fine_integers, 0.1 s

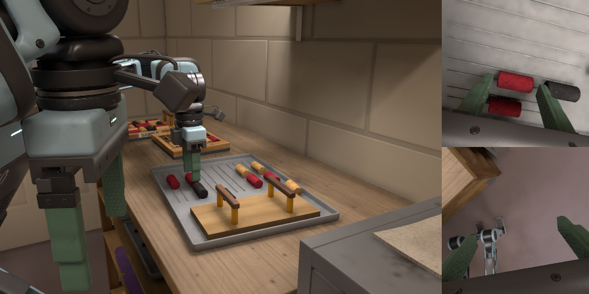R 403 -364 194, 0 0 -100, 0 -100 0, 110. L 454 195 38, 0 -1 -100, 33 -94 1, 60. Base. Camera 509 -666 369, 2 95 -30, 100 -3 -2
40279,-36380,19365,31416,-4,63,11000,45407,19486,3823,30903,5224,30,6025,0,0,0

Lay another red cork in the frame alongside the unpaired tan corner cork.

40277,-36376,19238,31411,-9,8,11000,45332,19546,3400,30918,5228,-15,6025,-15,-4,2
